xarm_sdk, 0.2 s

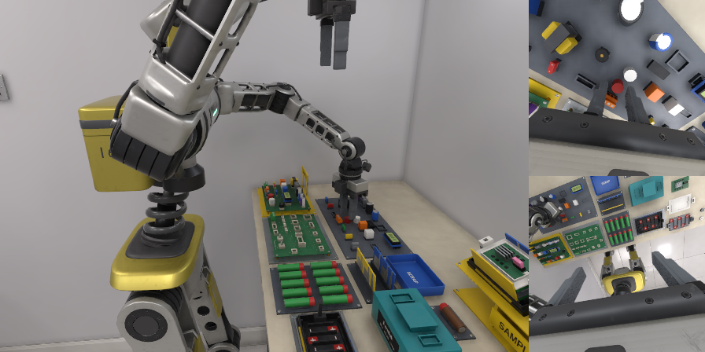R 339 -37 497, 0 0 -100, 0 -100 0, 110. L 472 256 32, 0 0 -100, 43 -90 0, 30. Base. Camera 197 -693 523, 2 94 -35, 100 -3 -3
right.set_servo_cartesian([339.1, -36.6, 496.9, -179.9, 0.0, -0.1])
right.set_gripper_position(850)
left.set_servo_cartesian([471.6, 256.0, 32.0, 179.9, -0.1, 25.6])
left.set_gripper_position(234)
base.move(0.0, 0.0, 0.0)

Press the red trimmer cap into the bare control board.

left.set_servo_cartesian([471.7, 255.8, 21.6, 179.9, -0.1, 25.6])
base.move(0.1, -0.1, 0.0)
